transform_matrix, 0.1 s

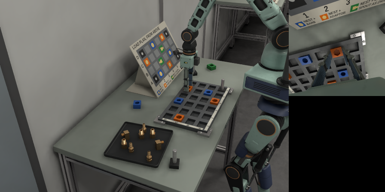R 385 181 44, 0 -1 -100, 27 -96 1, 41. Base. Camera -430 1372 871, 59 -62 -53, -74 -67 -4
matrix: 0.964 0.266 -0.004 0.385 0.266 -0.964 -0.009 0.181 -0.006 0.008 -1.000 0.044; gripper: 0.041
base: 0.000 0.000 0.000

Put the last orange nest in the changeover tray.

matrix: 0.964 0.267 -0.005 0.385 0.267 -0.964 -0.009 0.181 -0.007 0.007 -1.000 0.044; gripper: 0.056
